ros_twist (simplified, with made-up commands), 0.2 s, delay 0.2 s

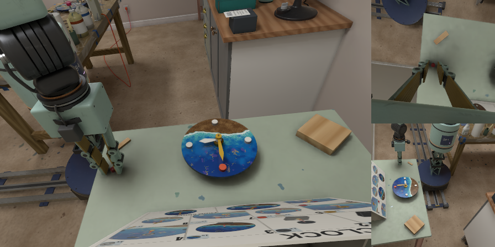R 384 -501 27, -1 0 -100, 100 0 -1, 29. Camera 631 -841 493, -5 71 -70, 99 -3 -11

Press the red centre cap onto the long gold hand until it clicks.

twist: {linear: {x: 0.000, y: 0.000, z: -0.004}, angular: {x: 0.00, y: 0.00, z: 0.00}}
gripper: {position: 0.029}
